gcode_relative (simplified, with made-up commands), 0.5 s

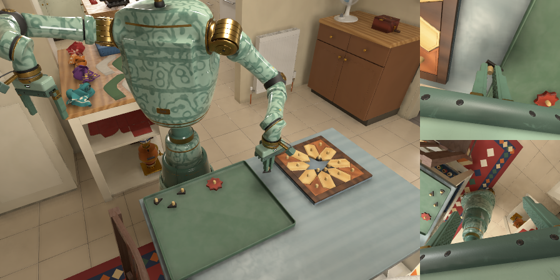R 424 -249 1200, 1 0 -100, 0 -100 0, 110. L 186 444 876, 0 0 -100, 73 -68 0, 11. Base. Camera 998 463 1670, -74 -23 -63, -26 96 -5

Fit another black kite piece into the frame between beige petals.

T2 G91 G1 X-53.8 Y104.5 Z-0.4 A0.0 B0.1 C-4.3 S0.0
